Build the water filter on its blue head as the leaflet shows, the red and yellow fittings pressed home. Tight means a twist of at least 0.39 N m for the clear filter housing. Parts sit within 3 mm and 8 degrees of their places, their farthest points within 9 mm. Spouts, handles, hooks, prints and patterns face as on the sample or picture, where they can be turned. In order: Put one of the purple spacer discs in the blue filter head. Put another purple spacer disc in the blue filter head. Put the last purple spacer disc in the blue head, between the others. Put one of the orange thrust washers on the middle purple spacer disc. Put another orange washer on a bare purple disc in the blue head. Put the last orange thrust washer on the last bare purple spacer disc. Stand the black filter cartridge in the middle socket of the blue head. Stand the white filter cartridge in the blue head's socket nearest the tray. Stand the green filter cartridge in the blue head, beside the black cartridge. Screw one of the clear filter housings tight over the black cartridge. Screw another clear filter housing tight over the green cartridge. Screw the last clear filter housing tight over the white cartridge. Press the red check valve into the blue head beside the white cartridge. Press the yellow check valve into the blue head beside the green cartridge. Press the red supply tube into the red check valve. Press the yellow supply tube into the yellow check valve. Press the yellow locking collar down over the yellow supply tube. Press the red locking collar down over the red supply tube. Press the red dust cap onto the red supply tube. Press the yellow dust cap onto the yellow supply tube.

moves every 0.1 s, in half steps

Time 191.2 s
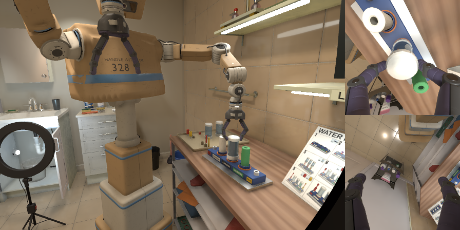C513 R458497395500600500570500571126t500426646i500574647e409425372 L574580470500600500598500478048t500532645i500467646e563475511

L500496503502612499500
L500496503500612500500e499502496
L500496503500612500500
L500496503500610500500e499502496
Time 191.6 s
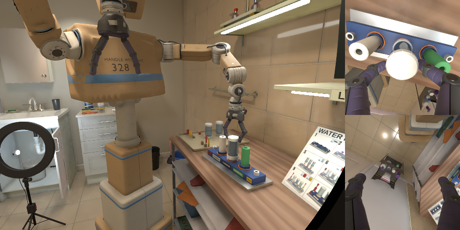C513 R458497395500600500570500571126t500426646i500574647e409425372 L574580470500600501554501416048t500532645i500468646e563475511

L500496503500614500500e499504498
L500496503500610500500
L500496503500614500500e500504494
L498496501500612500500
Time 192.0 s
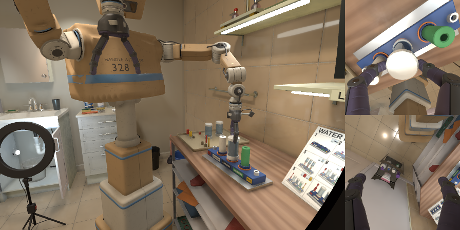C513 R458497395500600500570500571126t500426646i500574647e409425372 L573580470500600501478501403048t500532645i500468646e563475511

L500496500500614500500e497502497
L500496500500610500500
L498496501500610500500
L498496501500600500500
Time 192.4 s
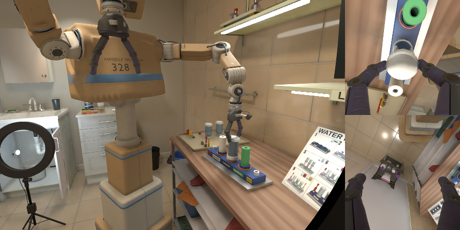C513 R458497395500600500570500571126t500426646i500574647e409425372 L573581470500600501415501447048t500532645i500468646e562474510

L498496501500582500500t500474492i500538486
L498496501500550500500t500491498i500514497
Lt500501500i500499500
L498496501500504500500t500503500i500497500
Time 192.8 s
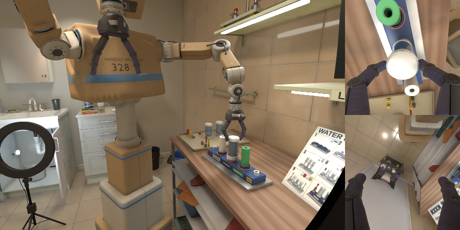C513 R458497395500600500570500571126t500426646i500574647e409425372 L574581470500600501401501484051t500534645i500467646e562472509

Lt500503500i500496500
L497498500t500502500
hold
hold
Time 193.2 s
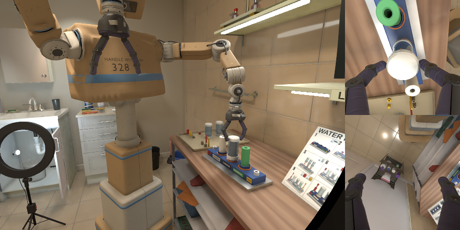C513 R458497395500600500570500571126t500426646i500574647e409425372 L574581470500600501401500484057t500537645i500464646e562472508

L497494503500496500500t500502500i500497500
L497484503500482500500
L498476501500464500500t500502500
L498480501499434498500
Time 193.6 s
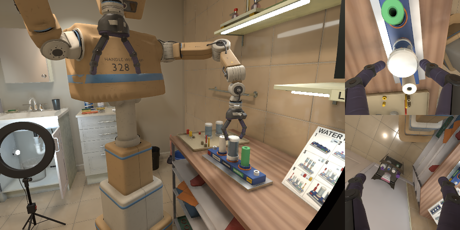C513 R458497395500600500570500571126t500426646i500574647e409425372 L574578470500600501404500472061t500539646i500461646e563472510

L498490501499408498500
L496496501500392500500
L496498501500390500500
L498498501500390500500
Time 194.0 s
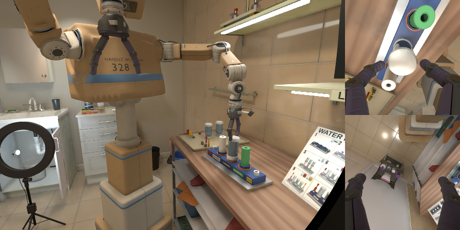C513 R458497395500600500570500571126t500426646i500574647e409425372 L574578470500600501444500417062t500539646i500461646e563475512

L498496501499388498500
L497496500500390500500
L496498501502390499500
L497498500502392499500
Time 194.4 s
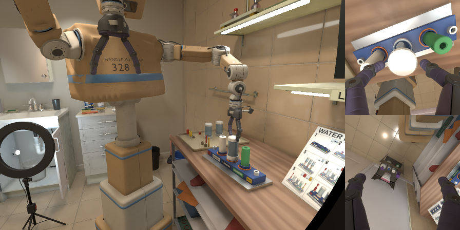C513 R458497395500600500570500571126t500426646i500574647e409425372 L574578470500600501519501402062t500539646i500461646e563479514

L496496501500388497500
L496496501499390498500
L498496501499390498500e498510501
L498498501500392500500
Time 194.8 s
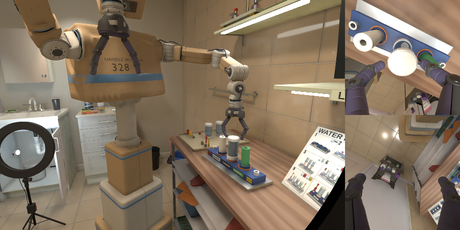C513 R458497395500600500570500571126t500426646i500574647e409425372 L574578470501600501582500443062t500539646i500461646e563482516

L497496500500388500500
L496498501500388500500
L497496500499390498500
L496498501500392500500
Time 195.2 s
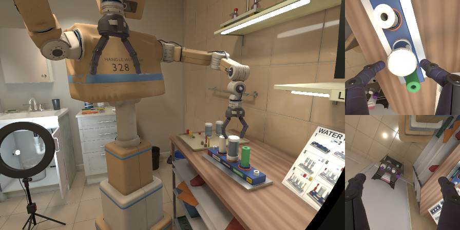C513 R458497395500600500570500571126t500426646i500574647e409425372 L574578470500600500598500518062t500539646i500461646e563485517

L496496501500390500500e498510494
L497498500500390500500e499500493
L497496500499390498500
L498496501499392498500e500498497
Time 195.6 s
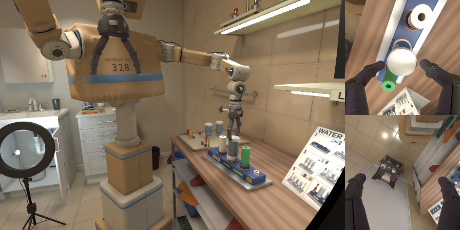C513 R458497395500600500570500571126t500426646i500574647e409425372 L574578470500600500558500581062t500539646i500461646e562486517

L497496503500390500500
L498496501500390500500e499498493
L496498501500388500500
L497496500500390500500e499500493
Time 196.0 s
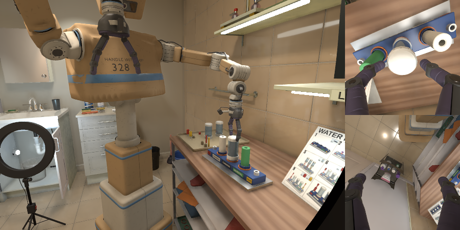C513 R458497395500600500570500571126t500426646i500574647e409425372 L574578470500600500484500599062t500539646i500461646e562486517

L496498501500390500500e501494492
L497496500500390497500
L497496500500394497500
L496500501500416500500
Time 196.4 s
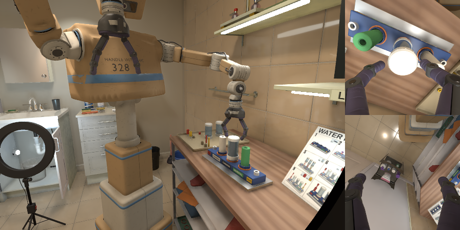C513 R458497395500600500570500571126t500426646i500574647e409425372 L574578470501600501426500567062t500539646i500461646e562487517

L497504503500444500500
L498504501500470500500
hold
hold
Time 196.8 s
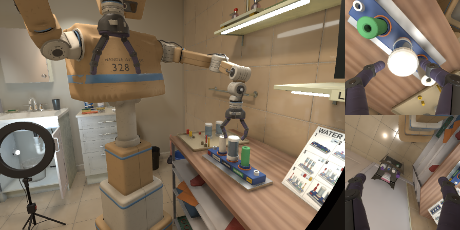C513 R458497395500600500570500571126t500426646i500574647e409425372 L574579470500600501407500537062t500539646i500461646e562489517

hold
Lt500495500i500505500
hold
Li500505500
Lt500500501i500505500
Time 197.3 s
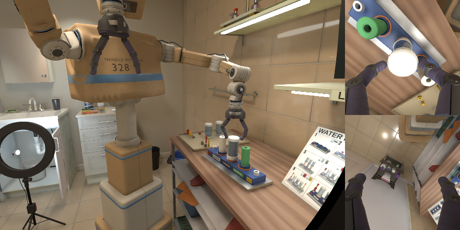C513 R458497395500600500570500571126t500426646i500574647e409425372 L574579470500600501407500537054t500536646i500465646e562489517

Lt500501500i500505500
Li500505500
L496496501t500493499i500509499
L496496501t500479496i500527492
Lt500468490i500543481
Lt500466488i500547477
L497496500499518498500t500465487i500549476
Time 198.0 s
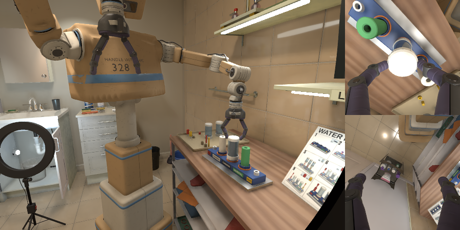C513 R458497395500600500570500571126t500426646i500574647e409425372 L574579470500600501408500538048t500533646i500469646e562489517

L497496500500548500500
L497496500500578500500
L497496500500598500500
L497496500500610500500e502480490
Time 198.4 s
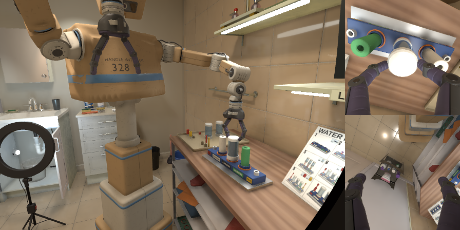C513 R458497395500600500570500571126t500426646i500574647e409425372 L574579470500600501443500582048t500533646i500469646e562487517

L497496500500612500500
L496496498500614500500
L496496498500614500500
L496496498501616502500
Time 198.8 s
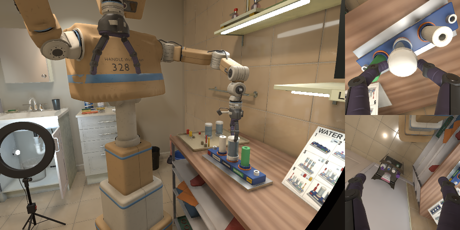C513 R458497395500600500570500571126t500426646i500574647e409425372 L574579470500600500519500598048t500533646i500469646e563484516

L496496498501616502500e500480484
L496496498500616500500
L494496500500616500500
L494496500500612500500
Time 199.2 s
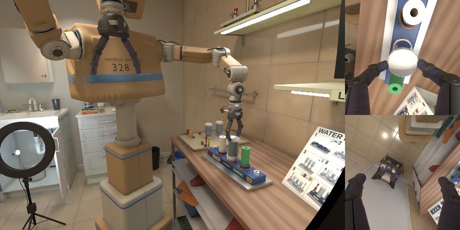C513 R458497395500600500570500571126t500426646i500574647e409425372 L574579470500600501579499561048t500533646i500469646e563480514

L494496500500614500500
L496496501500614500500e500480484
L496496501500618500500
L496496501500614500500
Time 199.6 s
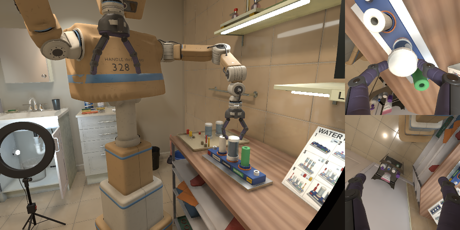C513 R458497395500600500570500571126t500426646i500574647e409425372 L573579470500600500597500476048t500533646i500469646e563476512

L496496501500614500500
L496496501501616502500e498496489
L496496501501616502500e498500491
L496496501500614500500e500504494
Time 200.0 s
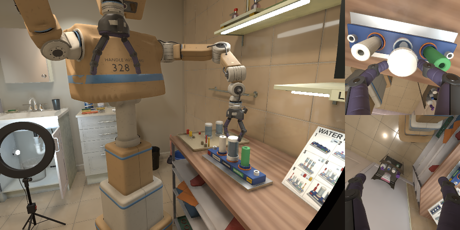C513 R458497395500600500570500571126t500426646i500574647e409425372 L573579470500600501548501412048t500533646i500469646e563475511

L497496503500614500500e500502494
L497496503500612500500
L497496503500614500500e501498492
L497496503500614500500e500504497
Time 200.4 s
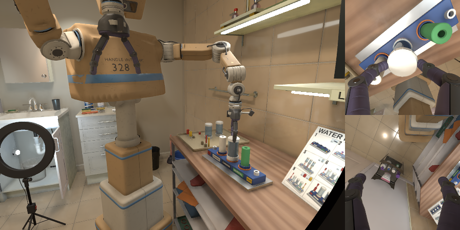C513 R458497395500600500570500571126t500426646i500574647e409425372 L573579470500600500472500404048t500533646i500469646e563474511

L498496501500616500500
L498496501502616499500e499504493
L498496501502614499500
L498496501500610500500
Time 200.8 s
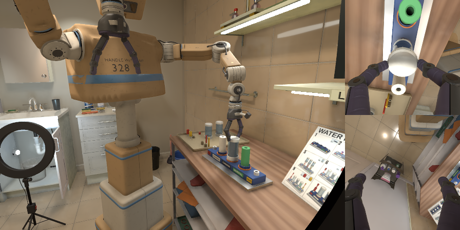C513 R458497395500600500570500571126t500426646i500574647e409425372 L573579470500600500416500446048t500533646i500469646e563474511

L498496501501596502500
L497496500500568500500t500482495i500527492
L497496500502532499500t500501500i500501500
L497496500500510500500t500502500i500498500
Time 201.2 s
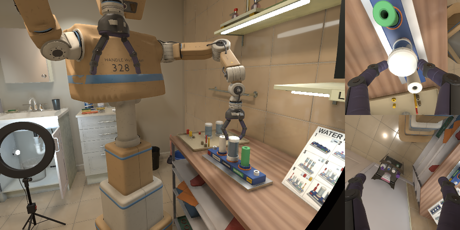C513 R458497395500600500570500571126t500426646i500574647e409425372 L574579470500600501400500493050t500534646i500467647e562472510

Lt500504500i500496500
Lt500506500i500493500
Lt500506500i500493500
Lt500503500i500496500
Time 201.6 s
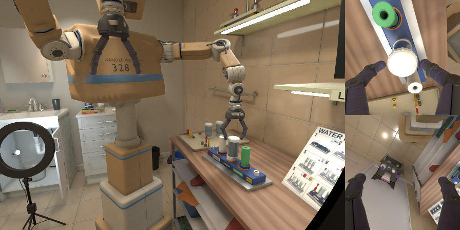C513 R458497395500600500570500571126t500426646i500574647e409425372 L574579470500600500400500493063t500540646i500461647e562472509

hold
L497496503502490499500
L496494501502474499500
L496492498499448498500
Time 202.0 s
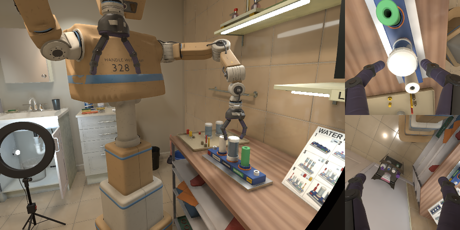C513 R458497395500600500570500571126t500426646i500574647e409425372 L573579470500600501402500481064t500541646i500460647e562472509

L497494500499418498500
L497496500500396500500
L497498503500388500500
L498498501499388498500
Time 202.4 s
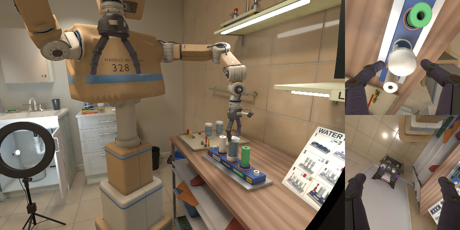C513 R458497395500600500570500571126t500426646i500574647e409425372 L573579470500600501431500428064t500541646i500460647e563475512

L498496501500386497500
L496496501500384500500
L496496501500388500500
L498498501500388500500
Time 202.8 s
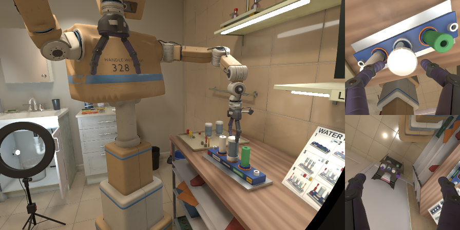C513 R458497395500600500570500571126t500426646i500574647e409425372 L573579470500600501514500401064t500541646i500460647e563479514

L497498500500388500500
L496498501499386498500
L496496501500386497500
L497496503502386499500
